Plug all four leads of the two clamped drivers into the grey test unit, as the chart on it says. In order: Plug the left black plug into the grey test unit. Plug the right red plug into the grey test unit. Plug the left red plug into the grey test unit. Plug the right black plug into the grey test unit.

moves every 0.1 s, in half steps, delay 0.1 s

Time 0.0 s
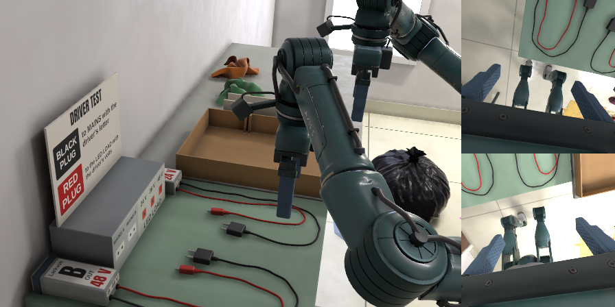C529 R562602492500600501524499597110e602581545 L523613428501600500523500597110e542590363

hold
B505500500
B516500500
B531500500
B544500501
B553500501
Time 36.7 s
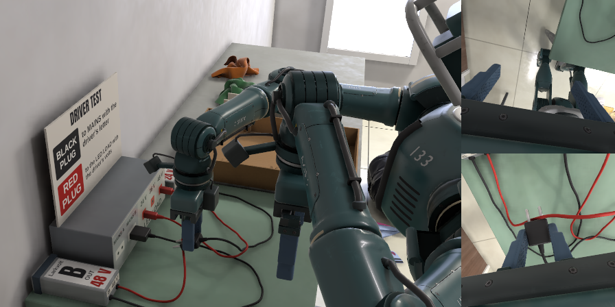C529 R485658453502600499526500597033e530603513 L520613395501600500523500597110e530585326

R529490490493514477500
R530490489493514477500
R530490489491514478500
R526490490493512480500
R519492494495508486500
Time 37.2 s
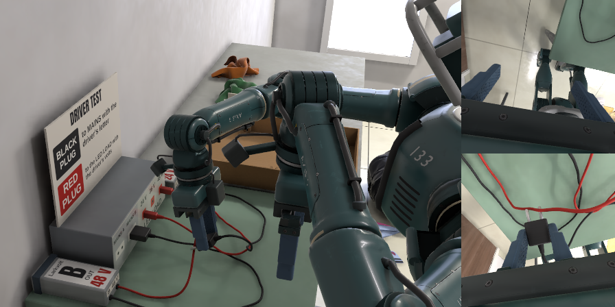C529 R492655451521597490538501592033e530605513 L520613395501600500523500597110e530585326

R512496495498506491500
R506498497499504496500
hold
hold
hold
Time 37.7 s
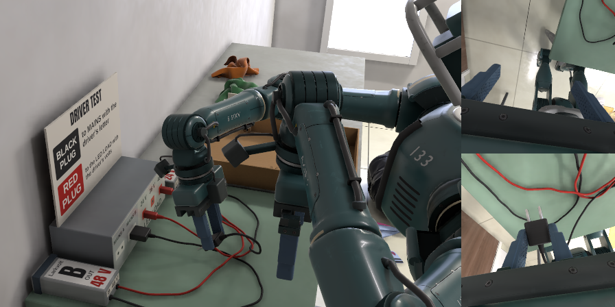C529 R495654450526596487542500591033e530606513 L520613395501600500523500597110e530585326

R490506504503498506500
R480512507505496512500
R467520511507494520500
R455526513508492530500
R448528514512490535500
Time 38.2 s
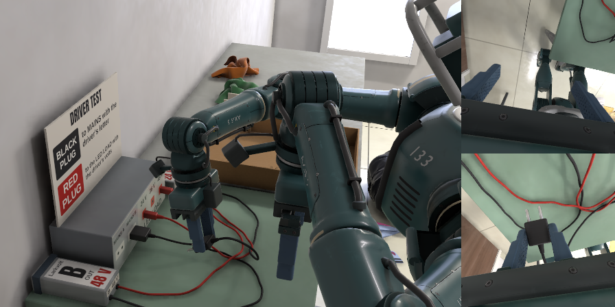C529 R489658451516598492539501592033e530606512 L520613395501600500523500597110e530585326

R447528516512490535500
R447528516511490536500
R447528516511490536500
R447528516512490535500
R445528514512490535500
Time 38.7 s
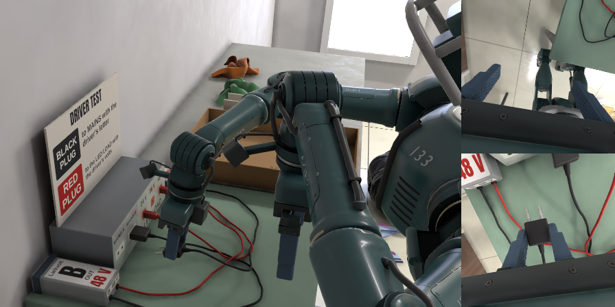C529 R474665456483598504529501596033e530606513 L520613395501600500523500597110e530585326

R450524513508492530500
R456518510507494523500
R461514511505496514500
R467512508
R480508505
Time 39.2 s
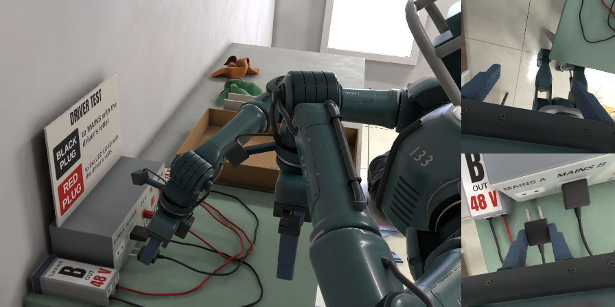C529 R462671459462592509523500597033e530607512 L520613395501600500523500597110e530585326

hold
hold
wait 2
R497498503
R491498502
R489498502
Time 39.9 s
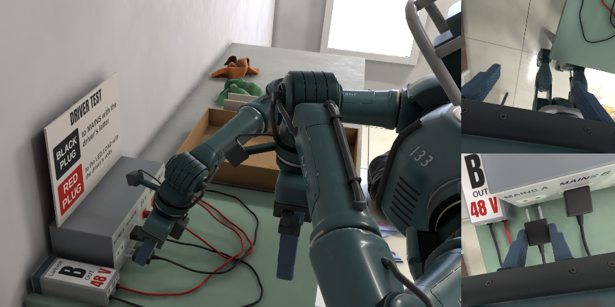C529 R460672460462592509523500597033e529608511 L520613395501600500523500597110e530585326

R489500502
R489500502
R490500501
R489500502
R490500504
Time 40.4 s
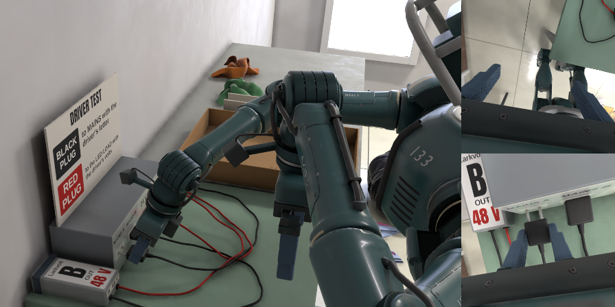C529 R457671460462592509523500597033e529609509 L520613395501600500523500597110e530585326

R490500504
R487500504
R484500503
R483500505
R486500505
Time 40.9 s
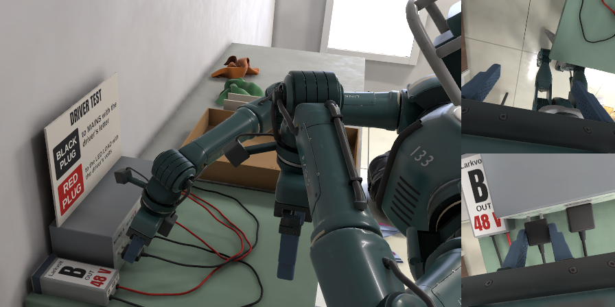C529 R454671461463592509523500597033e529609507 L521613395501600500523500597110e531585326

R483500505
R478500506
R476500506
R476500506
R474500507
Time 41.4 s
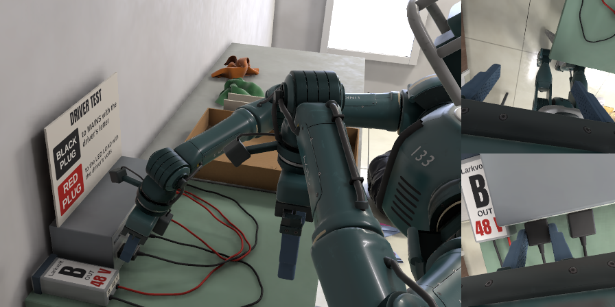C529 R453671461464593509523500597033e528609505 L521613395500600500523500597110e531585326

R470500508
R497502500500500503500
hold
hold
R496500501
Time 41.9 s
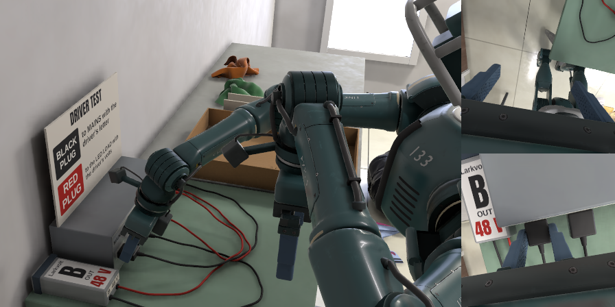C529 R453672461464593509523499597033e528609505 L520613395501600500523500597110e530585326

hold
hold
R500500500500500503500
R504500499
R506498500500500503500
hold
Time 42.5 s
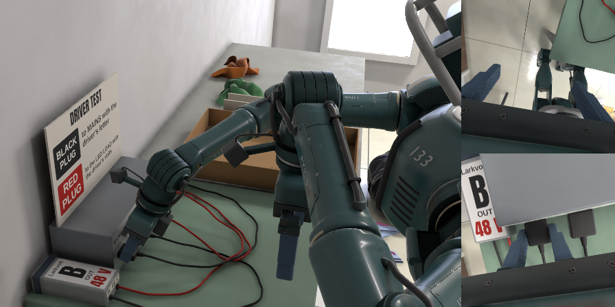C529 R453672461463592509523500597033e528609506 L520613395501600500523500597110e530585326

hold
R500498500
hold
hold
hold
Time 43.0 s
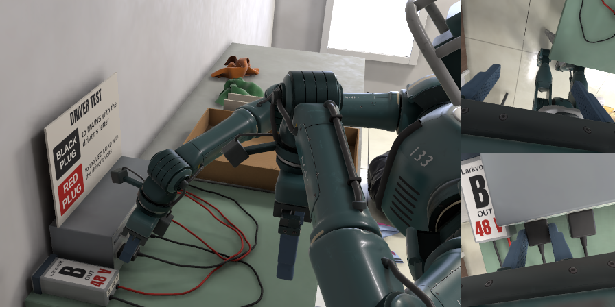C529 R453672461462592509523500597033e528609506 L520613395501600500523500597110e531585326

R503498500500500500511
hold
hold
hold
hold
R504488499
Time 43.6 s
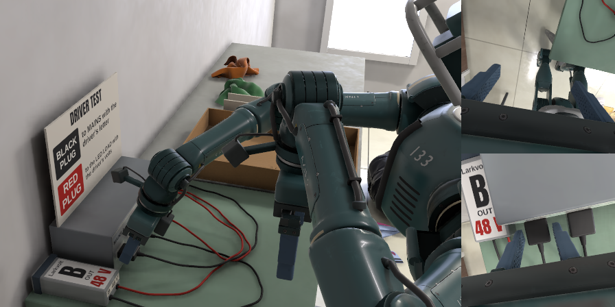C529 R453671461462592509523500597044e529609506 L520613395501600500523500597110e530585326

R511474498
R527456494
R543444491
R556438487
R569442484
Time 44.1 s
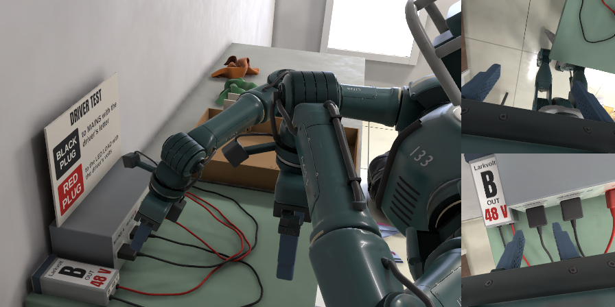C529 R460661460462592509523500597044e529604511 L520613395501600500523500597110e530585326

R570448482
R565454485
R549468491
R532478493
R516490497
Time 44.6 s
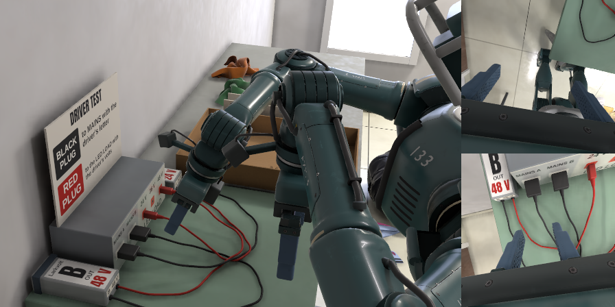C529 R476649456462592509523500597044e532595517 L520613395501600500523500597110e531585326

R504496499
R500500500
hold
hold
hold
